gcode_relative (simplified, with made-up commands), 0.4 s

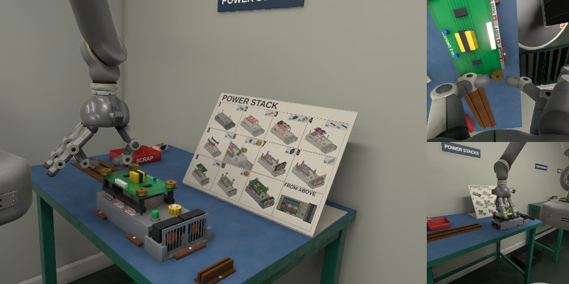R 429 64 119, 0 0 -100, -89 46 0, 30, tips 0 -28 158, 30 124 157, 0 25 160, -30 123 158. Base. Camera -129 -564 391, 84 49 -24, 52 -85 6

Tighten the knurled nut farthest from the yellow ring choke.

G91 G1 X-0.1 Y0.2 Z-16.3 A0.3 B-0.3 C0.0 S29.2
M100 (thumb) 0.0 -0.9 1.0
M100 (index) 0.0 3.0 -2.0
M100 (middle) 0.0 2.9 2.0
M100 (ring) 0.0 1.5 -1.4
